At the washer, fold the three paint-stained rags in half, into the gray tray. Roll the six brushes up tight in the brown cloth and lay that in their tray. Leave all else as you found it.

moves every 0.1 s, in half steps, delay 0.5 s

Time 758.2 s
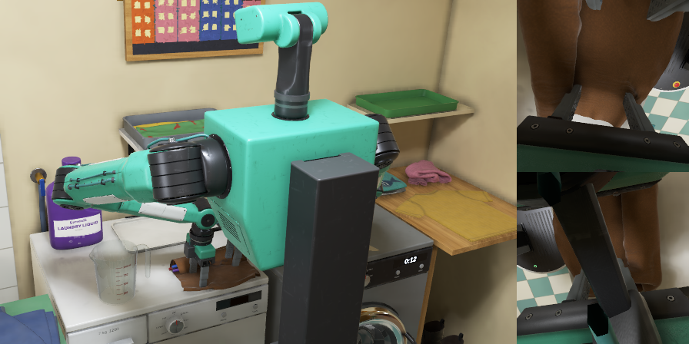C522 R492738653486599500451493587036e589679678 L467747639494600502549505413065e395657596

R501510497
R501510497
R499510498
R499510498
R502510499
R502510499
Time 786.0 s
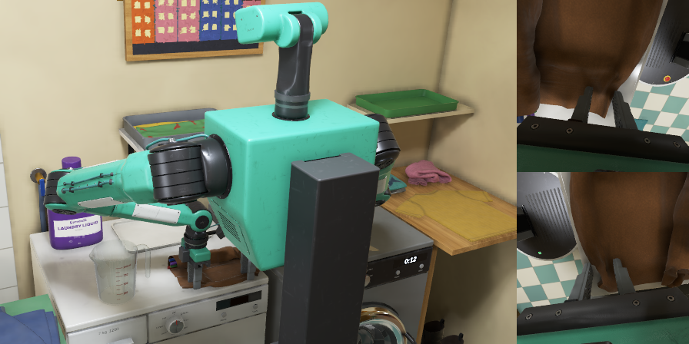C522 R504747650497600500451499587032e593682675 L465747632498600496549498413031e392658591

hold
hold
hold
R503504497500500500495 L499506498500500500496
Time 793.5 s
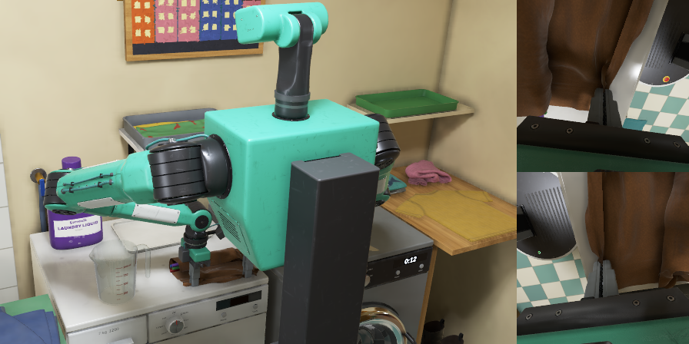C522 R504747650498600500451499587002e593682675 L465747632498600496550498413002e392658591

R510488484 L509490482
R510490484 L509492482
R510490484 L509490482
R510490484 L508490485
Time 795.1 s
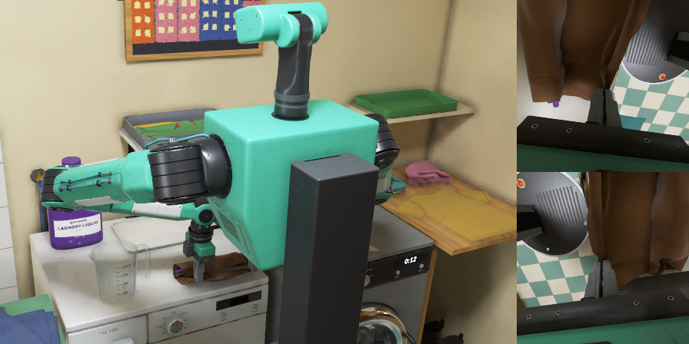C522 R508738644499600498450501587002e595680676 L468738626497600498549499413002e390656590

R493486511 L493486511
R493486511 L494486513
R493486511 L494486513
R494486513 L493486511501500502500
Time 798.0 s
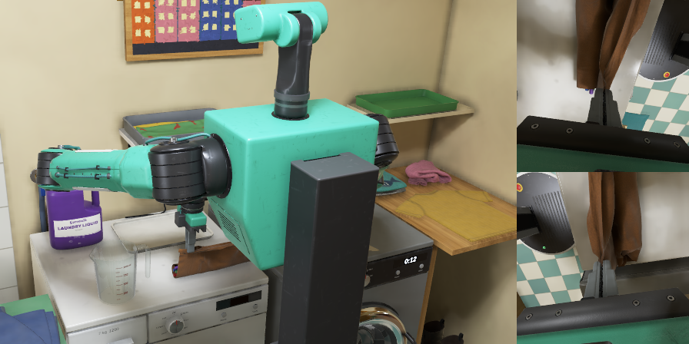C522 R500723658499600498450501587002e590673682 L460723640497600498549500413002e388644593

R489498518 L490498516
R487498519 L490500516
R487500519 L490500516
R487500519 L488500516
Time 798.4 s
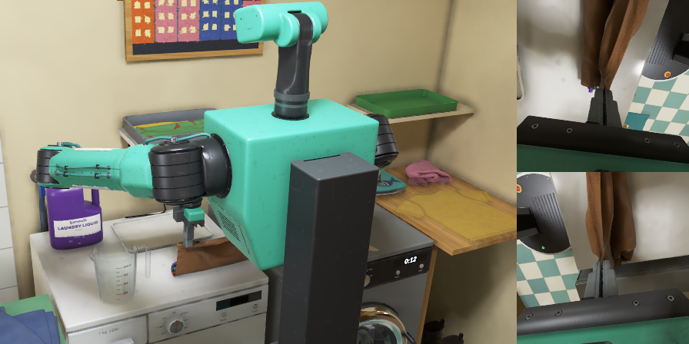C522 R497721661499600498450501587002e588671684 L459721643496600498549500413002e387643593

R487500519 L488500516
R487502519 L490502516
R489504518 L490504514
R488506516 L490506514
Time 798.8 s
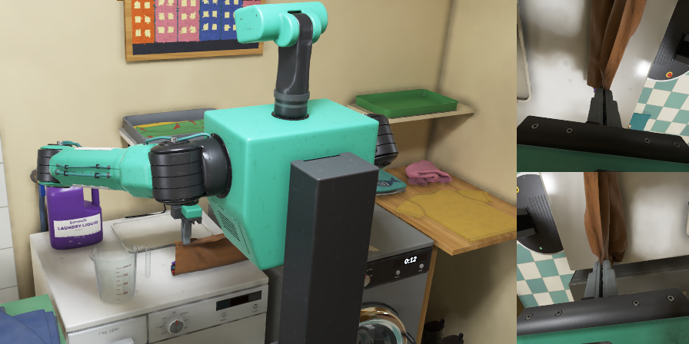C522 R495720665499600498450501587002e586670684 L457721646497600497549499413002e387642593

R488508516 L490508514
R490510516 L492510513
R490510516 L492510513
R488510516 L492510513e504500507
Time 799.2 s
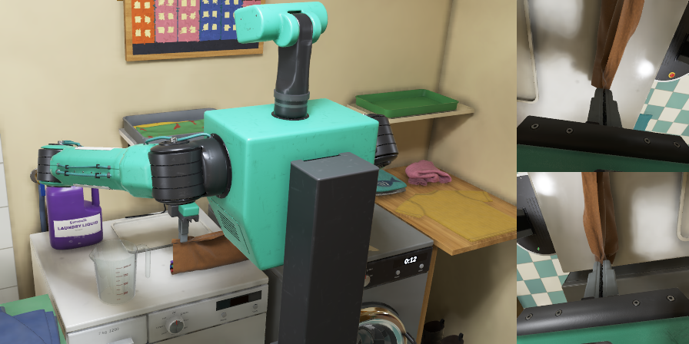C522 R492721670499600498450501587002e584670685 L454721650497600497549499413002e388642594

R488510516 L492510513e504498507
R490510514 L491510511
R491510511 L492510509
R496508506 L496506506
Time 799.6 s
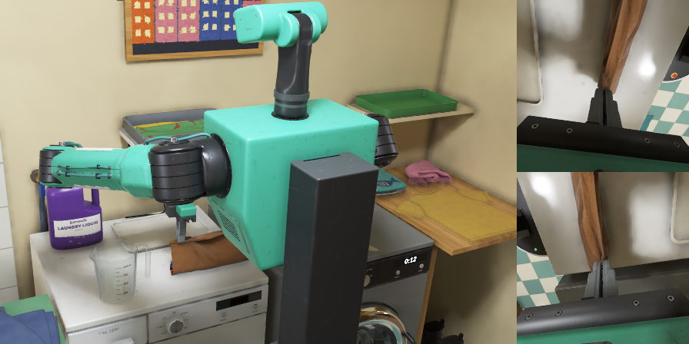C522 R490723674499600498450501587002e582670685 L452724654497600497549499413002e388643594

L498502501
hold
hold
hold
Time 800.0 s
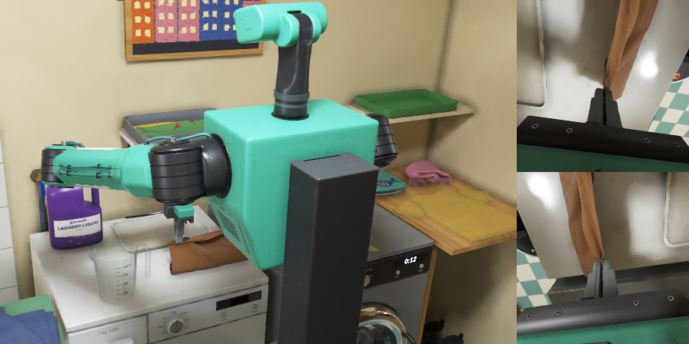C522 R487726677499600498450501587002e580670685 L450726657497600497549499413002e389643596

hold
hold
R497504503 L499504503
R494512508 L496510506
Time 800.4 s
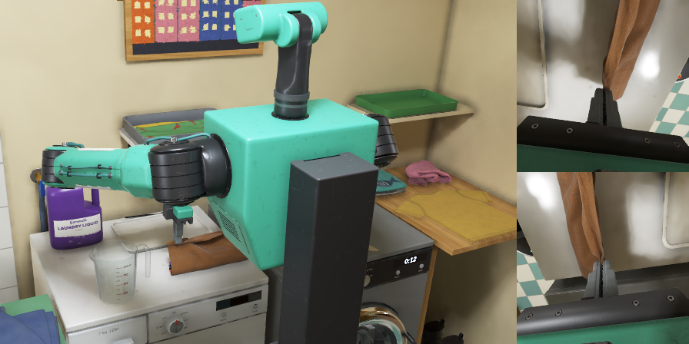C522 R487727678499600499450501587002e580671685 L449727657497600498549500413002e389644596

R494516508 L494516506
R496516506 L494516506
R496514506 L496516506
R496514508 L496514506
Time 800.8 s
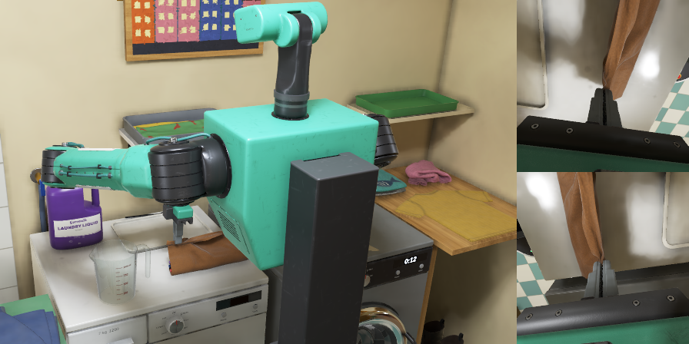C522 R487727678499600498450501587002e580671685 L449727657497600498549500413002e389644596

R494516508 L496514506
R494516506 L496516506
R496516506 L496516506
R497514505 L497514505
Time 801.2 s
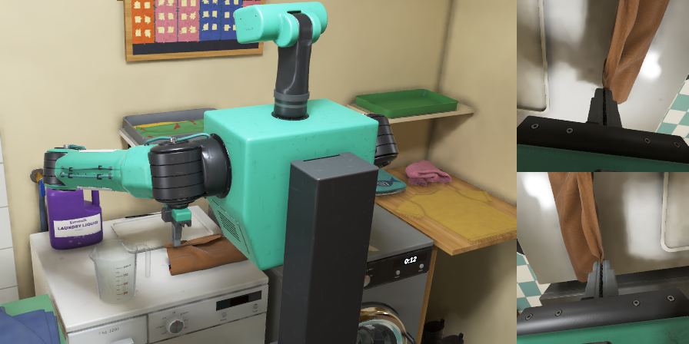C522 R485731680499600498450501587002e579671684 L448731659497600498549499413002e390645596

R499514503 L499514503
R498514501 L500514500
R499514498 L499514498
R501514497 L499514498
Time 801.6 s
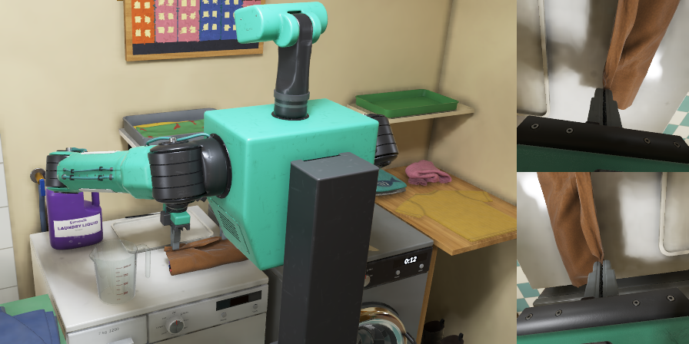C522 R484734682499600498450501587002e577673684 L447734661497600497549499413002e391647596

R501514497 L501514497
R499514498 L501514497
R499512498 L501512497
R501512497 L501512496
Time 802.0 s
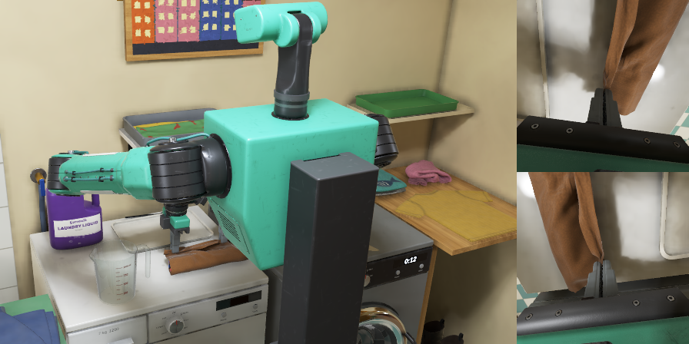C522 R483738683499600498450501587002e576674683 L447738662497600498549500413002e392649597

R503512497 L503512495
R503512497 L503512495
R503510495 L503510495
R503508495 L503508495
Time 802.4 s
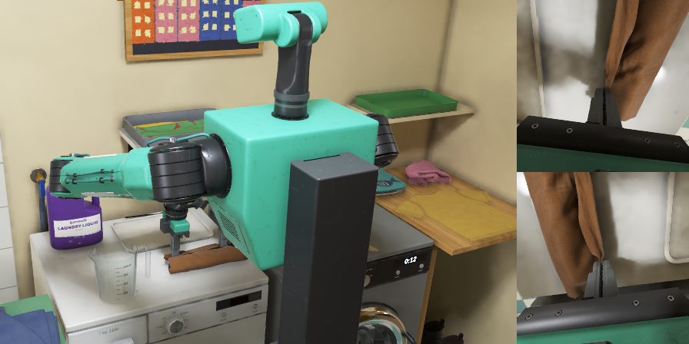C522 R483741683499600498450501587002e576675682 L446741661497600497549499413002e393651597

R503506495 L503508495
R503506495e499498503 L503506495
R503504495 L503504495
L503502495e501498504
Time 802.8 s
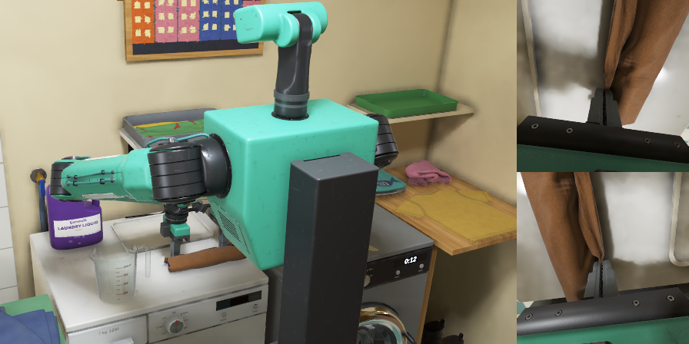C522 R484744682499600498450501587002e576676681 L447744661497600498549500413002e394653597

hold
hold
hold
hold
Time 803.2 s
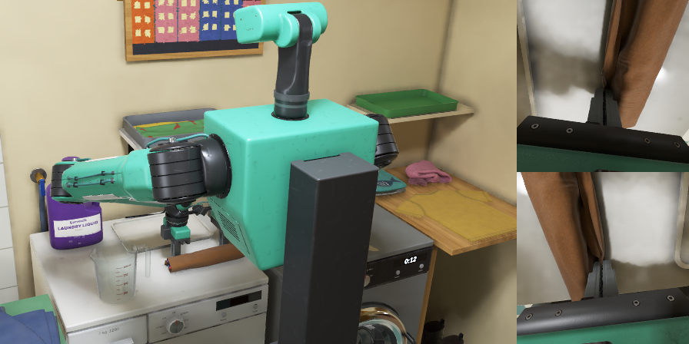C522 R484746682499600499450501587002e576677681 L447746660497600498549500413002e394654596

R500500500500500500510 L500500500500500500510
R500500500500500500509 L499498503500500500509
R499498503 L497498503
R497496505500500500507 L496498506502500499507
R496496506 L496498506
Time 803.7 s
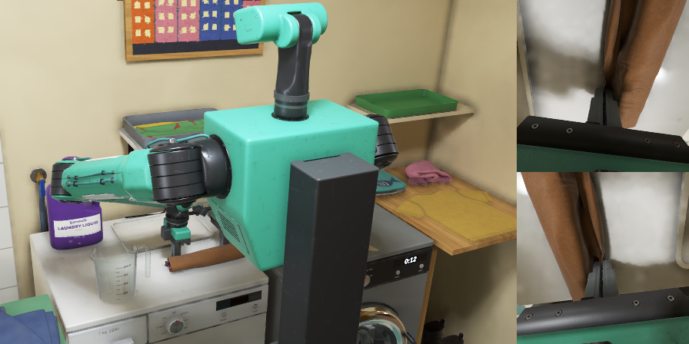C522 R484746682499600498450501587002e576676681 L447746660497600498549500413002e394653597

R496498506500500500510 L496496506500500500509
R494498508 L496496508
R495498510501500502508 L497496509500500500508
R494496508 L494498508
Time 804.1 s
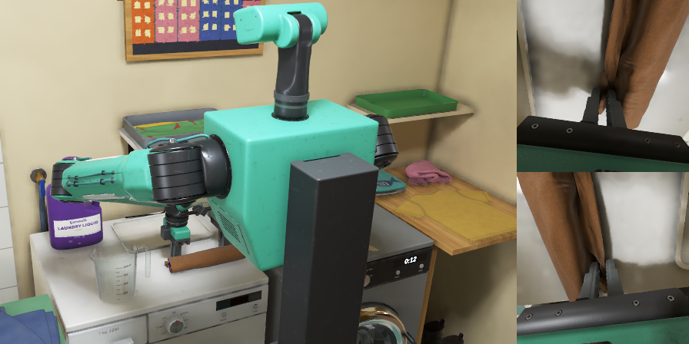C522 R484746682499600498450501587011e576676681 L447746660497600497549499413011e394653597

R494496508500500500509 L494498508501500502509
R494496508 L494496508
R494496508502500499504 L494496508500500500504
R496496508 L496496508
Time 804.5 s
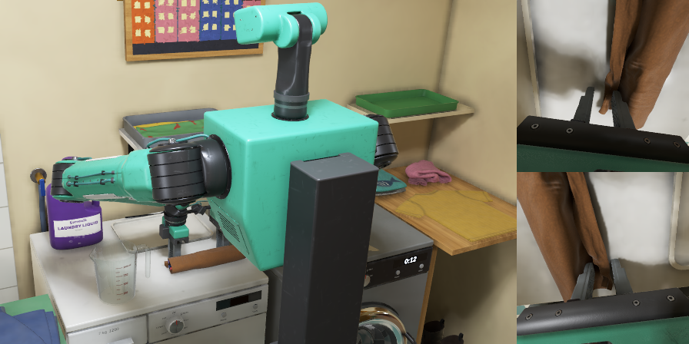C522 R483746684499600498450501587027e575676682 L446746662497600498549499413027e394653597

R497498505500500500500 L497498505
hold
hold
hold
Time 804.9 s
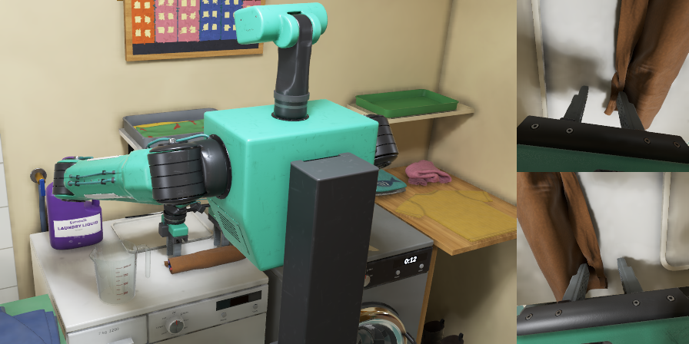C522 R481746686499600498450501587044e574676682 L445746665496600498549500413044e395653598

hold
hold
hold
R499500498505500503497 L499500498505500503497
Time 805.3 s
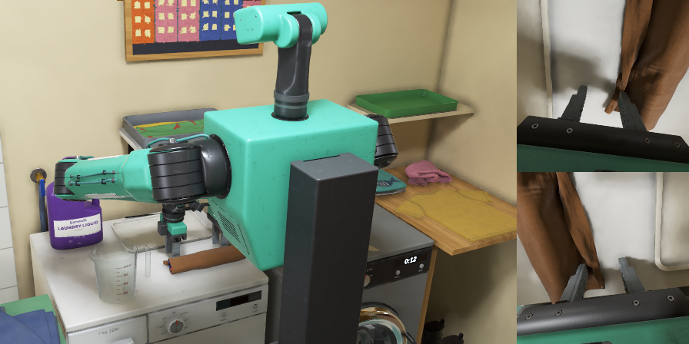C522 R481745688499600498450501587048e573675682 L444745666497600498549500413048e395653599

R500502500508500506500 L500502500508500504500
R499502503510500505497 L499502503510500505497
R497502503510500505493 L497502505510500505493
R496502506 L496502506508500504500
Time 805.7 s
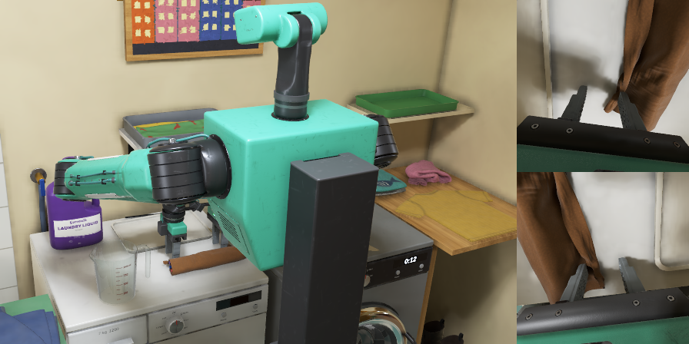C522 R481745688499600498450501587048e573675682 L444745666497600498549500413048e395653599

R495502510503500501495 L494500508503500503495
R493498511 L493500511
R493498511500500500496 L493500511500500500496
R493498511 L493500511
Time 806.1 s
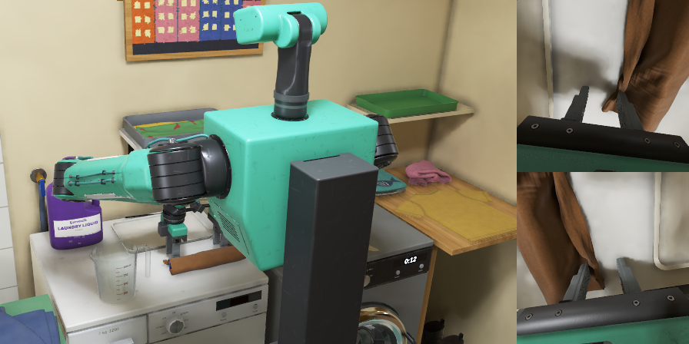C522 R480746688496600503450495587042e574676682 L444746666494600502549505413042e395653598

R495498510501500502496 L495498510500500500496
R494498508 L494498508
R496496508 L494496508
R496488506 L497490505
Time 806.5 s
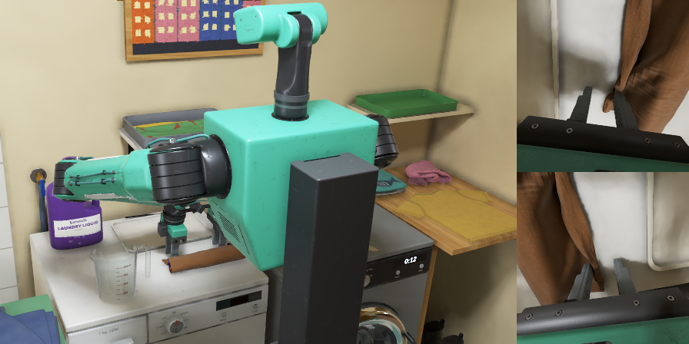C522 R479747690495600506450492586033e574676682 L442746668492600505549509413033e395653598

R499482503 L499482503e500486506
R500476500 L500476500
R501474497 L501472497
R503474495 L503472497
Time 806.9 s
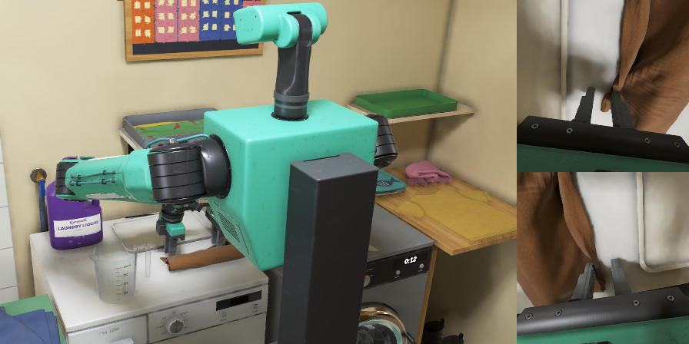C522 R478747693494600506450492586025e572676682 L441746671492600505549508413025e396653599

R502474493500500500506 L504474494500500500505
R504480486496500501500 L511480488
R507484477494500502512 L515486481497500499512
R509488470492500502500 L518488477497500497500
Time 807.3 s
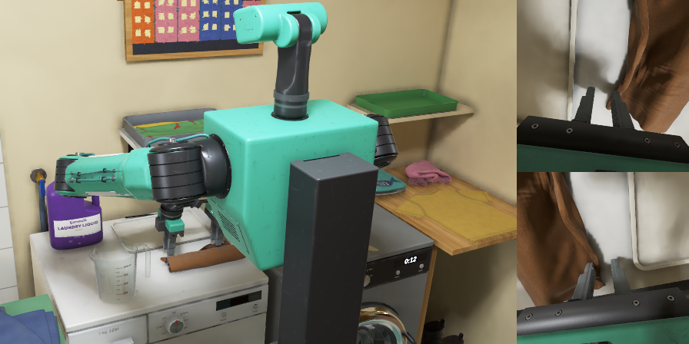C522 R477743694494600506450492586025e572674683 L440743672492600505549508413025e396651600

R509488468493500504518 L520488477495500497506
R509490468493500504500 L522490476495500497500
R509490468492500502514 L524490477495500497506
R509490468492500502500 L522490478
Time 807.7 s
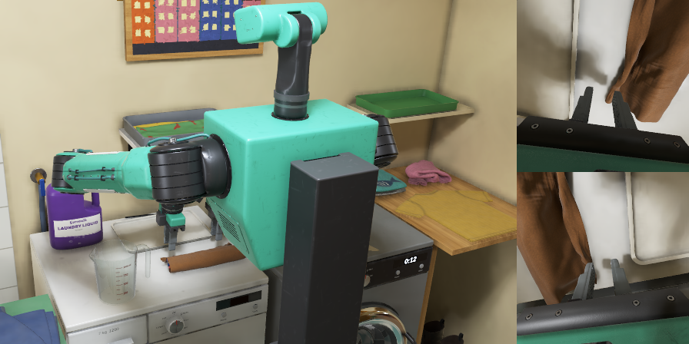C522 R477739692494600505450493586025e573673684 L441738671492600505549508413030e394649599

R509490468495500504507 L522490476497500499507
R509494468496498501500 L522494476497500499500
R507498468496498501507e504500499 L522498476497500499507e503500503
R507500468 L522502478497500499500e503500503
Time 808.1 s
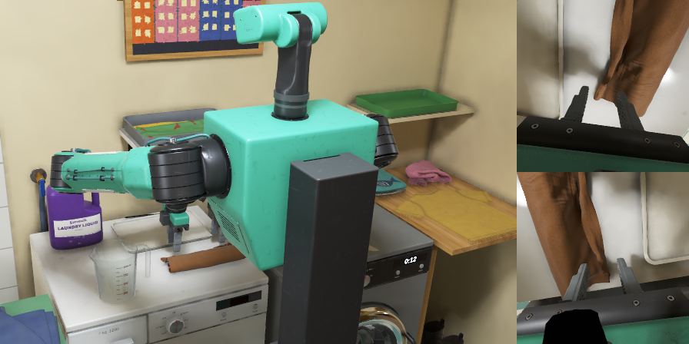C522 R479737686491600500451496587043e577674683 L445736667494600502549505413043e393648599

R507502468497500499507 L522502478499500498507
R506504467 L524504476
R505502469499500498504 L522504476497500499504
R507500475 L519502481
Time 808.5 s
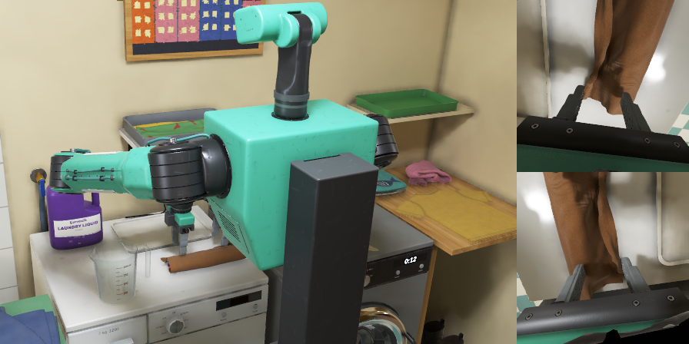C522 R481735680489599496450498587056e579675682 L450735662495600500549502413056e393649598

R504500480 L515500487
L508500491
hold
R501498497
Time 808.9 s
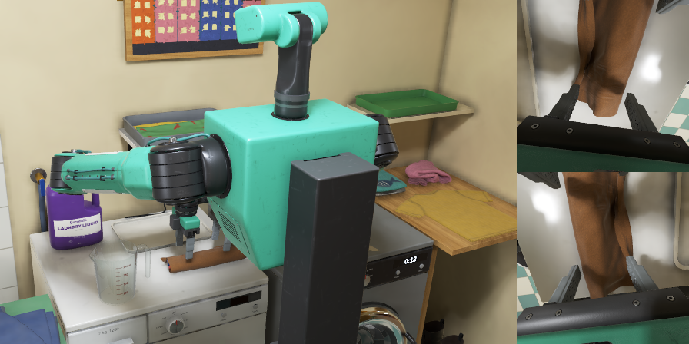C522 R482736673489599494450500587070e580676682 L455735658496600499549501413070e393649598

hold
hold
R499502498 L499500498
R500504500501500502497 L500504500503500501497
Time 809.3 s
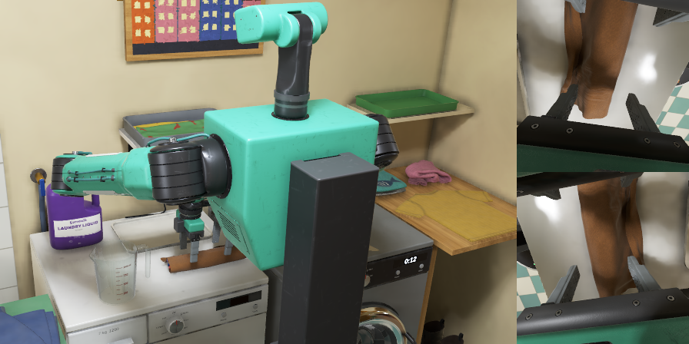C522 R483736669490599494450500587074e580677681 L458736655497600498549500413074e394650598

R500506500 L500508500
R500508500 L500508500
R498510501503500501500 L500508500503500501500
R498510501 L500510500
R500510500503500501494 L499510498503500501496
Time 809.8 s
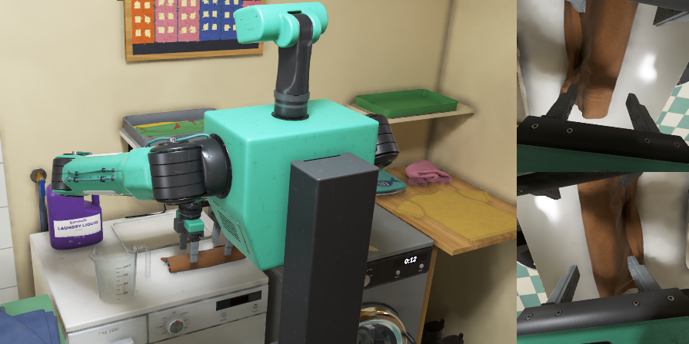C522 R483737669490599494450500587074e581677681 L458736655497600498549500413074e394650598

R500510500503500501500 L499510498503500501500
R500510500 L500510500503500501500
R500510500503500501500 L500510500
R500510500 L499510498
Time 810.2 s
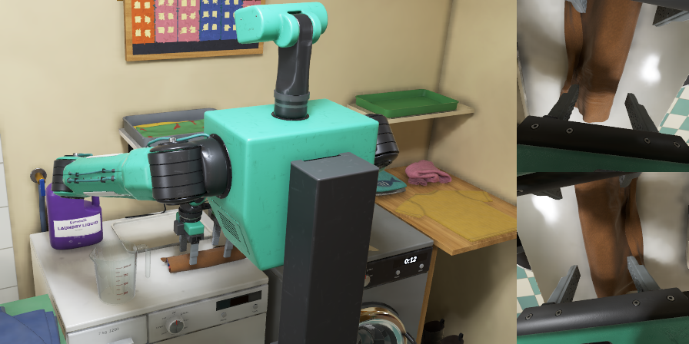C522 R482739670489599495450499587071e581677680 L458739655496600499549502413071e394651598

R499508498 L499510498
R499508498 L499510498503500501500
R501510497 L501510497
R501510497503502501500 L501510497
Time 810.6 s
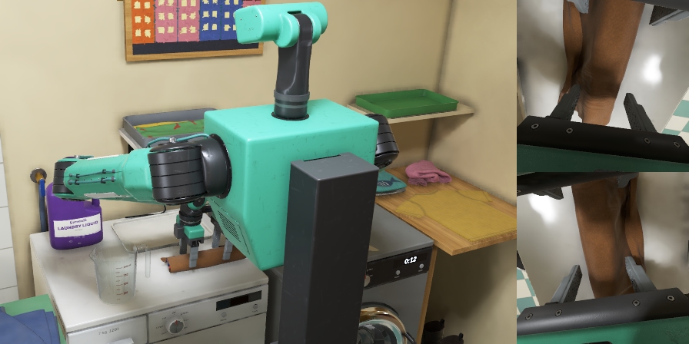C522 R482741670488599496450498587067e581678680 L457741656495600501549503413067e395653598

R501510497 L502510499
R501510497 L501510497
R501508497 L501508497
R499506498 L499506498
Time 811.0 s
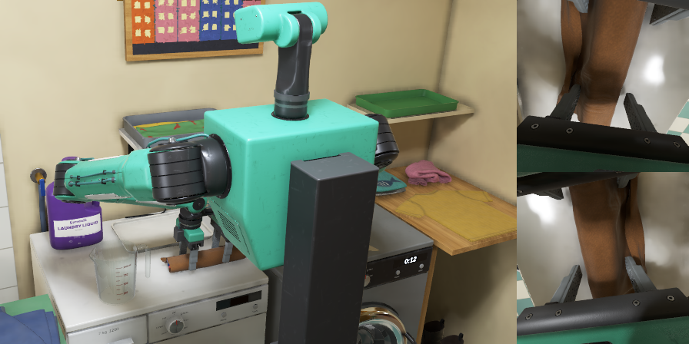C522 R482744670488599497450497586067e581679679 L457744656494600502549504413067e395654598

L499504498503500501500
R501500497
L501500497500500500500
hold
